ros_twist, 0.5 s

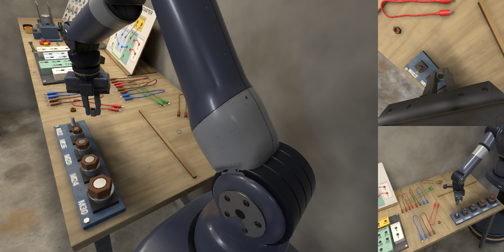R 594 54 93, 1 0 -100, -47 -88 0, 19. Base. Camera 14 225 483, 55 -59 -59, -65 -75 15

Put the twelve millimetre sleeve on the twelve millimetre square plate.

twist: {linear: {x: 0.073, y: 0.100, z: -0.020}, angular: {x: 0.01, y: 0.00, z: 0.31}}
gripper: {position: 0.000}
cmd_vel: {linear: {x: 0.000, y: 0.000}, angular: {z: 0.000}}
